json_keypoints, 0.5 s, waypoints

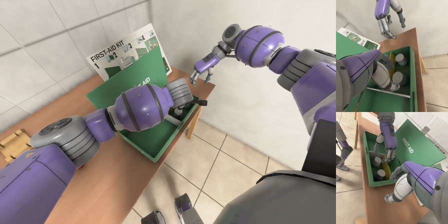R 501 -383 122, 0 0 -100, 18 98 0, 49, tips 15 15 125, 24 78 126, 7 78 126, -10 40 66. L 431 -226 85, 0 2 -100, -87 50 1, 50, tips 15 -14 125, 24 -79 126, 7 -79 125, -10 -40 66. Base. Head -25 55. Camera 134 -31 546, 52 -24 -82, -42 -91 0
{"right": {"points": [500.7, -383.1, 241.7, 494.5, -416.7, 121.6, 506.7, -349.0, 121.7], "thumb": [14.7, 14.6, 124.9], "index": [23.7, 78.4, 125.9], "middle": [6.5, 78.4, 125.5], "ring": [-9.9, 40.2, 65.7]}, "left": {"points": [431.2, -228.6, 205.4, 400.4, -208.4, 85.9, 461.4, -243.3, 85.0], "thumb": [15.4, -14.1, 124.7], "index": [23.9, -79.1, 125.6], "middle": [6.7, -79.5, 125.3], "ring": [-10.0, -40.1, 66.0]}, "base": [0.0, 0.0, 0.000], "head": [-0.437, 0.959]}

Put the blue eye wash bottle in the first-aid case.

{"right": {"points": [500.5, -382.8, 241.8, 494.3, -416.3, 121.7, 506.5, -348.8, 121.9], "thumb": [14.7, 14.7, 124.9], "index": [23.7, 78.4, 125.8], "middle": [6.6, 78.5, 125.6], "ring": [-9.9, 40.2, 65.8]}, "left": {"points": [395.4, -132.7, 252.8, 364.0, -117.7, 132.3, 429.2, -151.6, 133.5], "thumb": [15.4, -12.7, 124.7], "index": [23.9, -80.8, 125.6], "middle": [6.6, -81.7, 125.8], "ring": [-10.1, -40.4, 65.6]}, "base": [0.0, 0.3, 0.000], "head": [-0.435, 0.959]}
